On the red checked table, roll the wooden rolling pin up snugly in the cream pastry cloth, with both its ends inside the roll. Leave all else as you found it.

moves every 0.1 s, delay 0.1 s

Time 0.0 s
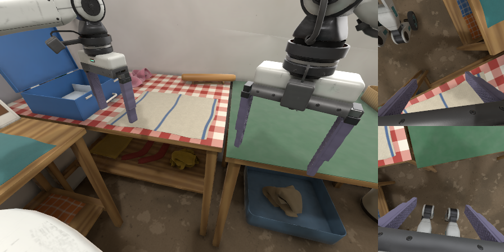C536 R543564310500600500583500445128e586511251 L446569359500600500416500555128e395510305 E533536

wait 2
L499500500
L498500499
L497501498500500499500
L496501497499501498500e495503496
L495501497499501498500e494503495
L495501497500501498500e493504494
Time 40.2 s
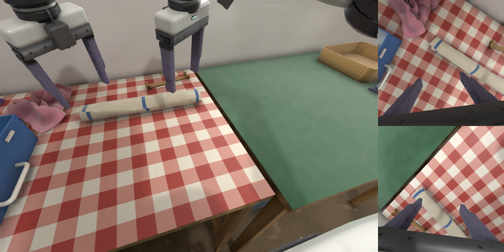C545 R497561356496599513442509419100e566508315 L436561340496599514557491581100e405507264 E481545

hold
hold
hold
hold
hold
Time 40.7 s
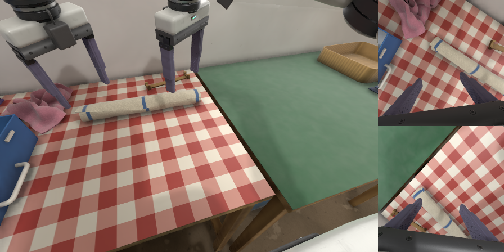C545 R497562356496599513442509419100e566508316 L436562340496599513557491581100e405507265 E481545

hold
hold
hold
hold
hold
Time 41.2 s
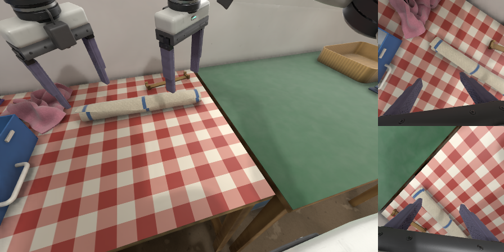C545 R497562356496599513442509419100e566508316 L436562340496599513557491581100e405507265 E481545

done
